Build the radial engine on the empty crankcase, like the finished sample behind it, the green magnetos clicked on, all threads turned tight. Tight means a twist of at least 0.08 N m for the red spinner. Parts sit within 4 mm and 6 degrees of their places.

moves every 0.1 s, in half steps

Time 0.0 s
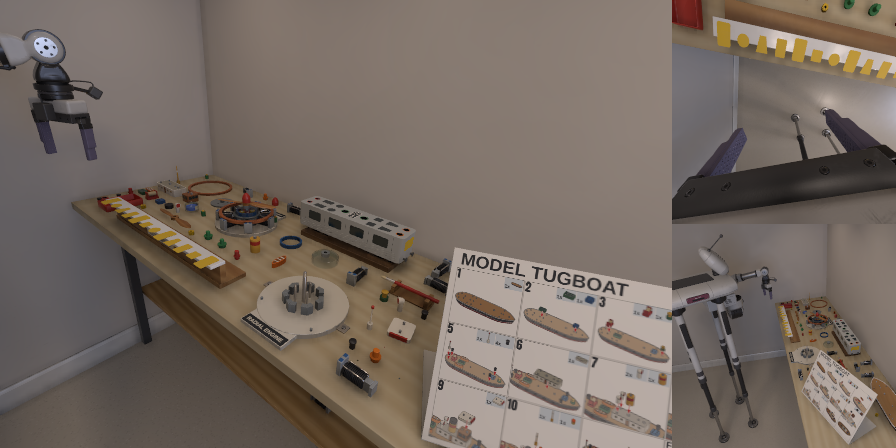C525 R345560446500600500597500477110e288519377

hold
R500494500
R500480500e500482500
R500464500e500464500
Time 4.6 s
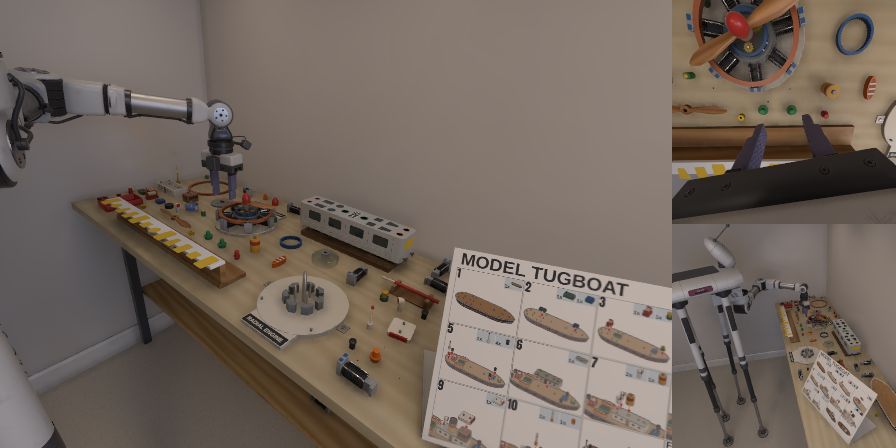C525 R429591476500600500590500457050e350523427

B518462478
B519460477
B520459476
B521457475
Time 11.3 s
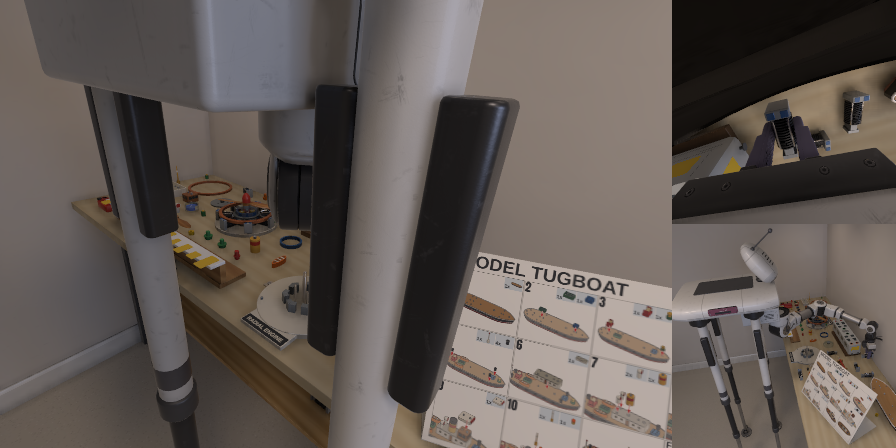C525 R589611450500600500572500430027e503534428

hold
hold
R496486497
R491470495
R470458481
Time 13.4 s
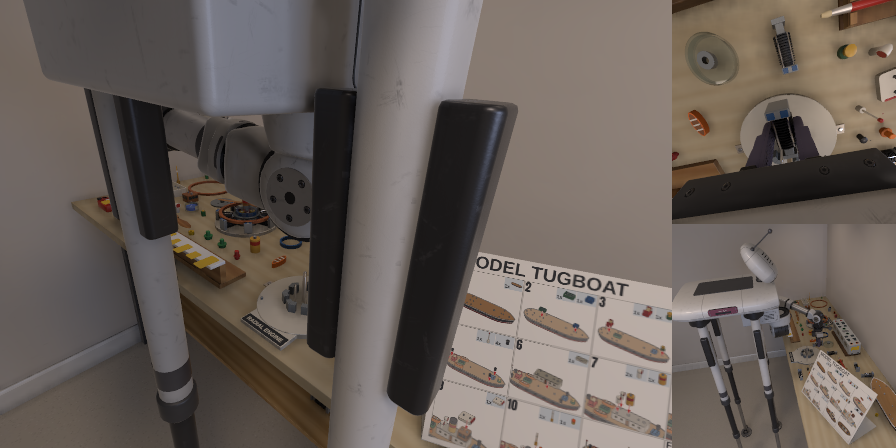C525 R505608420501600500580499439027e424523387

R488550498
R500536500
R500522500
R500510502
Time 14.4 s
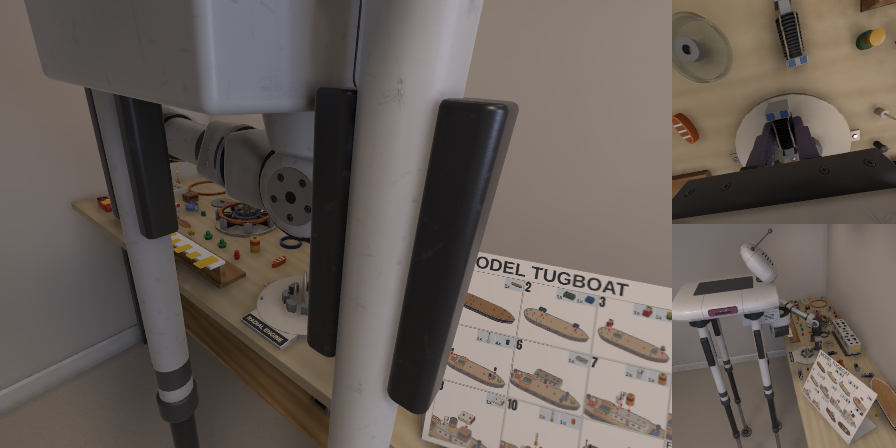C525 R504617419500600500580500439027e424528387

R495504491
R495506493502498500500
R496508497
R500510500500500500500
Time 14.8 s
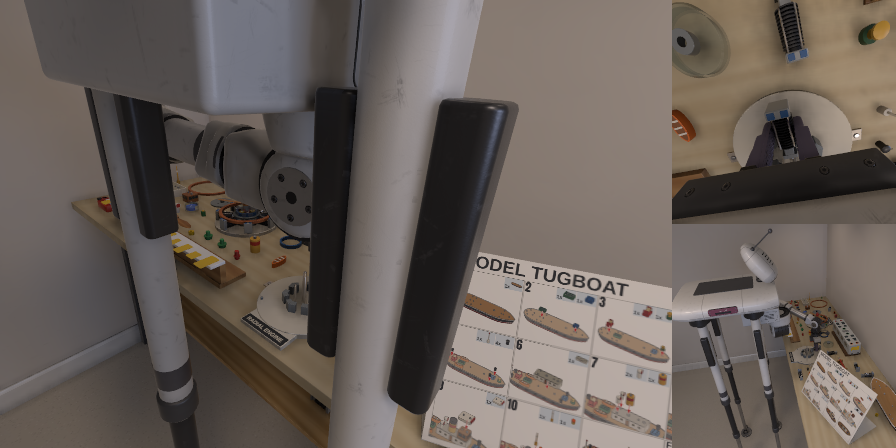C525 R503618418500600501580500440027e423528386

R500510500
R500510500
R500510500
R500512500
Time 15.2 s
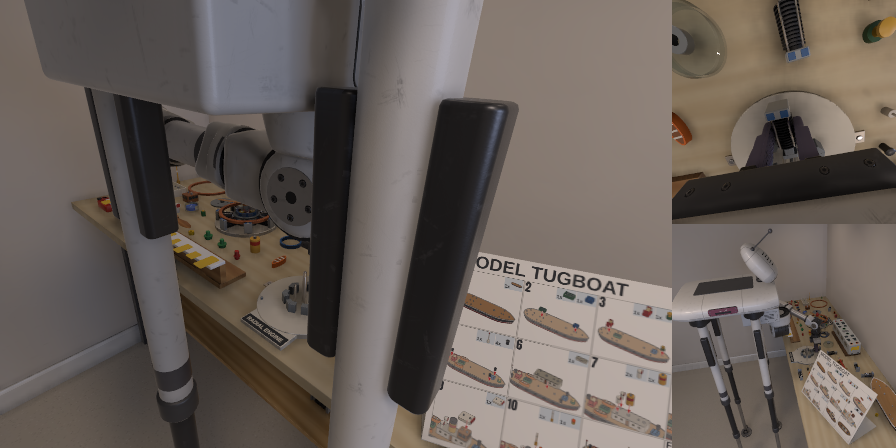C525 R503620418500600500580500440027e424529387

R500512500
R500512500
R500512500
R500510500
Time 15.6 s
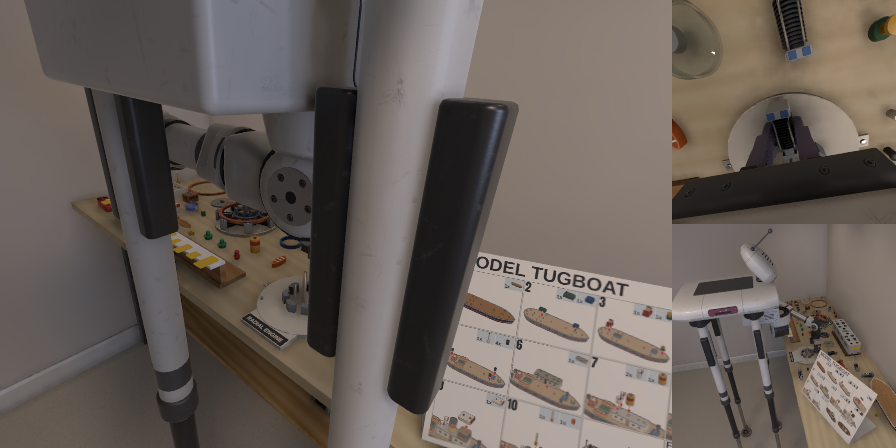C525 R503623418500600500580500440027e424531387

R500510500
R500508500
hold
hold
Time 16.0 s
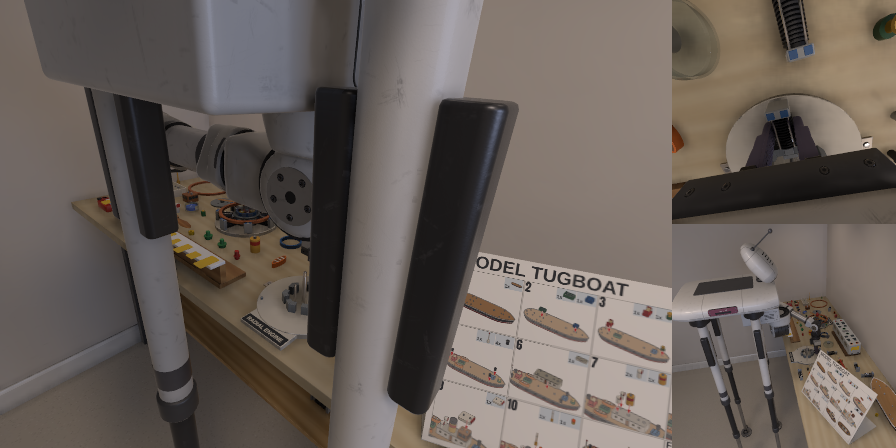C525 R503624418500600500580500440027e424531388

R500502500500500500510
R500502500500500500509e498506498
Re498506498
hold
hold
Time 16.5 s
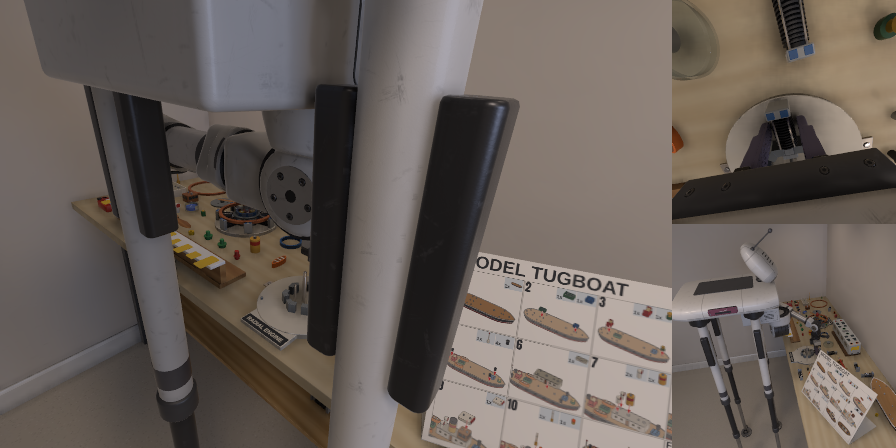C525 R503625418500600500580500440036e424532388

hold
R500496500
R500482500
R500464500
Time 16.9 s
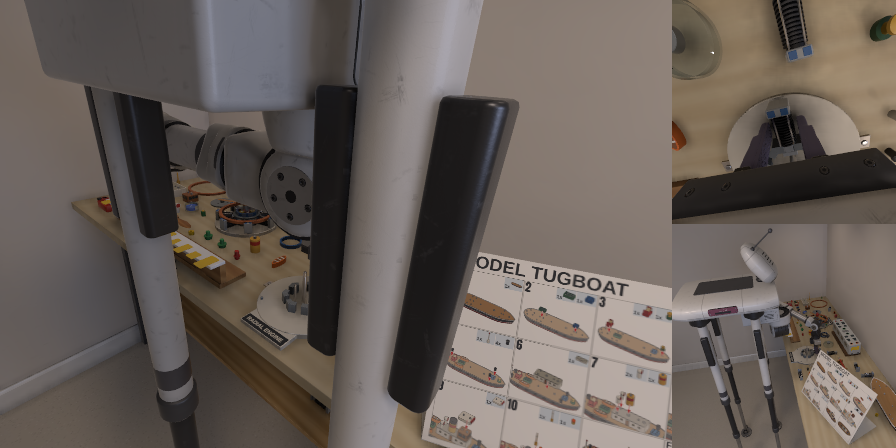C525 R503622418500600500580500440036e424531387

R500440500
R512430500500500500514e500464498
R554450502500502500500
R596478504500506500500
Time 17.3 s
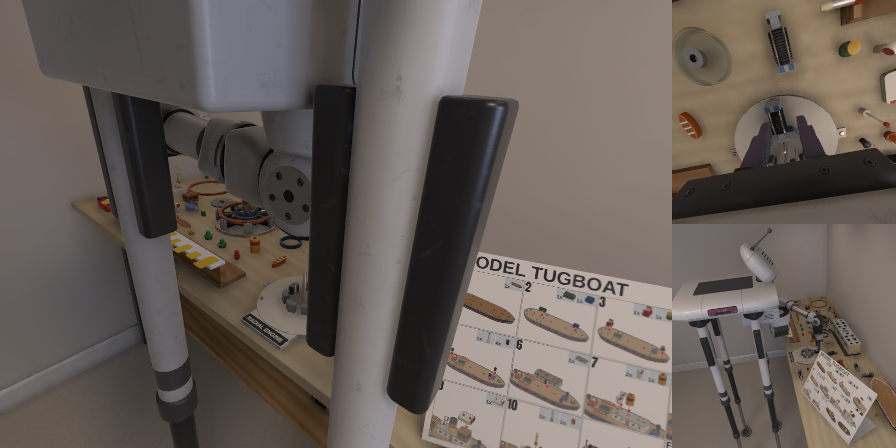C525 R510610419500600500579500439041e426525389

R618496506500506500500
R620500506500506500500
R618500506500506500500e602526586
R620500506500506500500e605524579
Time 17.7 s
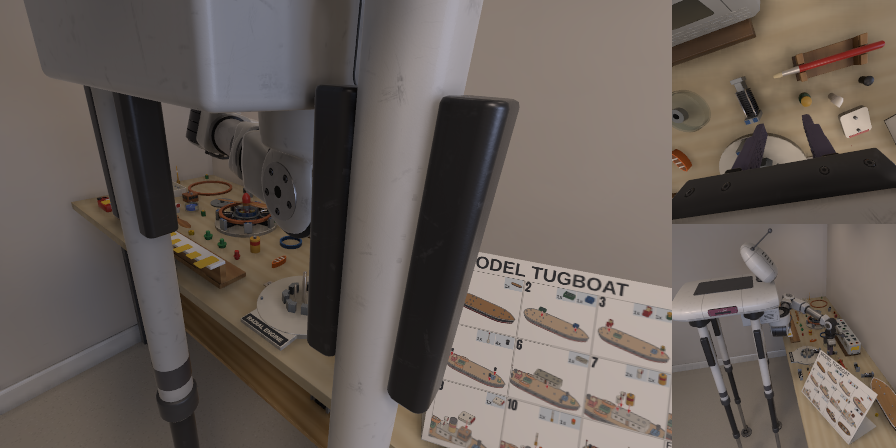C525 R536610420500600500576500435050e445529410

R620500506500506500500e609520567
R619500504500506500500e613518556
R620500506500506498500
R620500506500506498500
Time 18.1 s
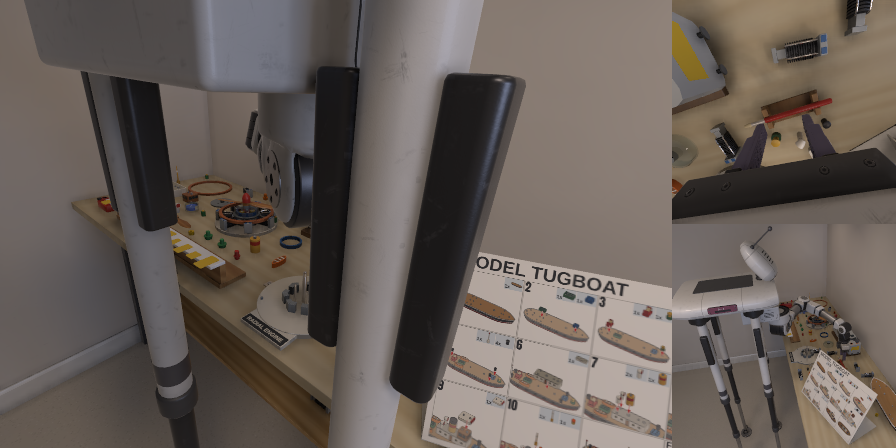C525 R562610421500600500573500432050e470533423

R618502506500506498500
R618500506500506498500
R620500506500506500500
R618500506500506500500
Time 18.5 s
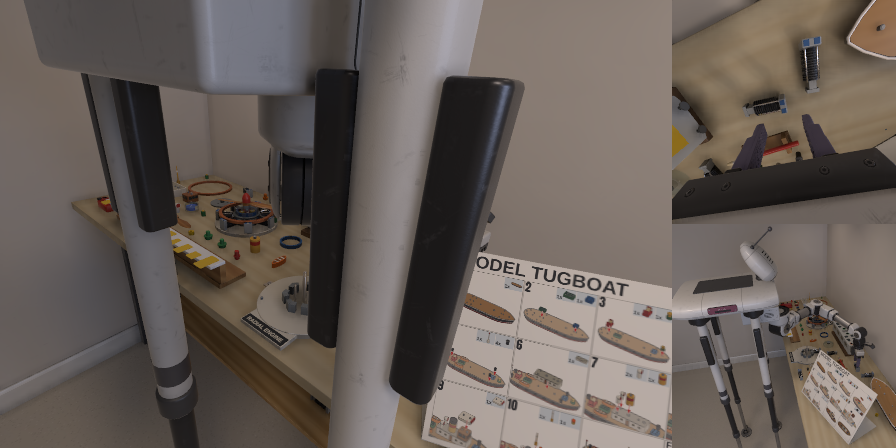C525 R584610423499600500571500429050e495535427

R608500506500506498500
R590500506500506498500e582516492
R560510505e556518492
R534520503
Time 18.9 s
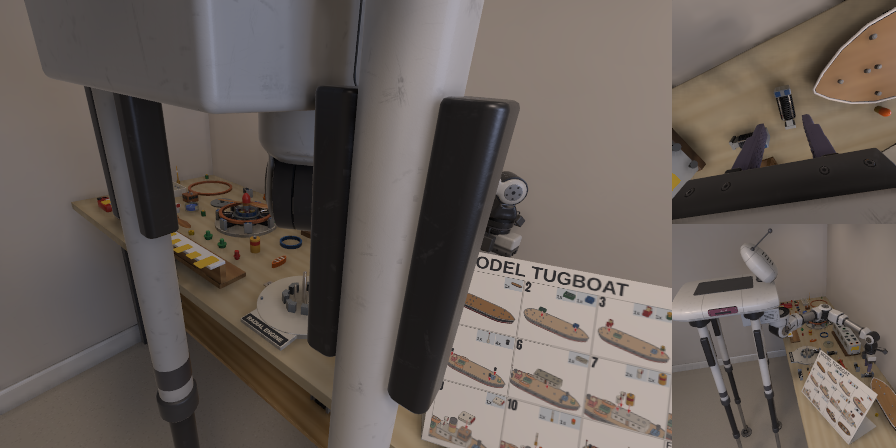C525 R604612424499600500568500427050e514538426

R514520502
R502518500
hold
hold
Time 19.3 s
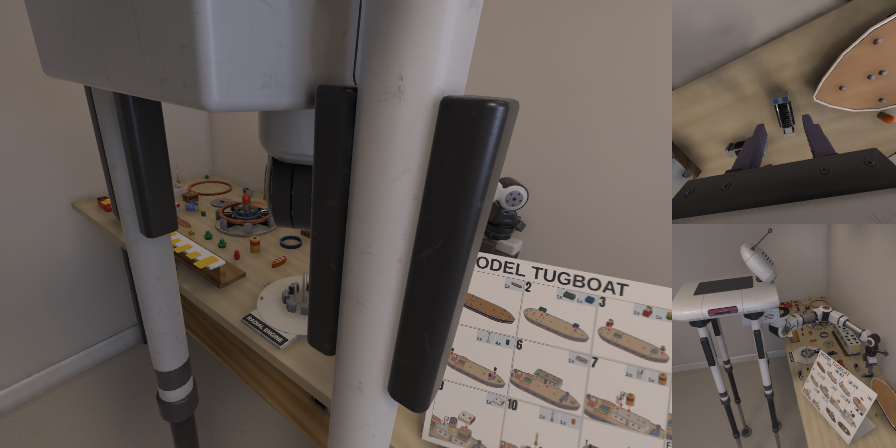C525 R605615424500600500568500427050e516539426

hold
hold
R500500500
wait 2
R500520498500502500500
R500540498
R502554498
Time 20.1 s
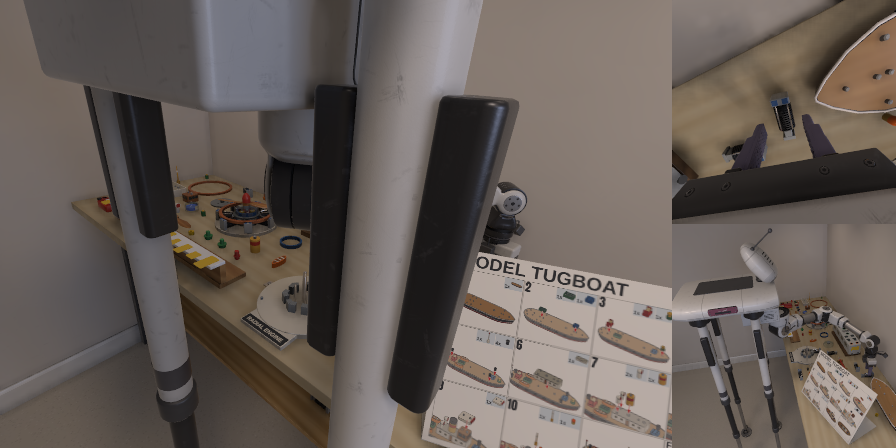C525 R605619424500600500567500426050e516541425

R502556498
R500540498
R500520500
hold
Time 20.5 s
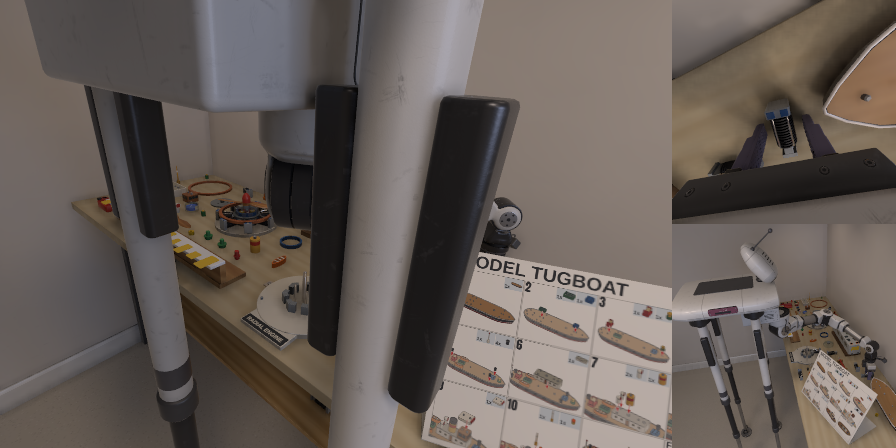C525 R605627423500600500567500426050e517546425

hold
hold
R500500500500500500468
hold
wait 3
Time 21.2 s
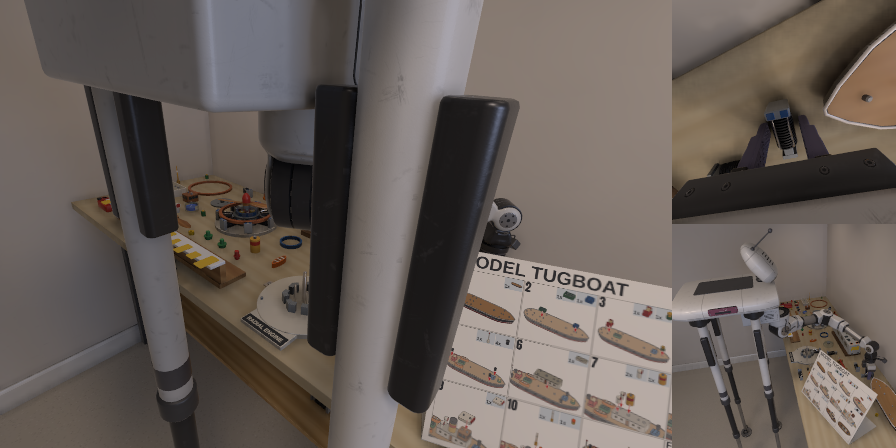C525 R605628423500600500567500426033e517546425

hold
hold
hold
R500490500
R500476500
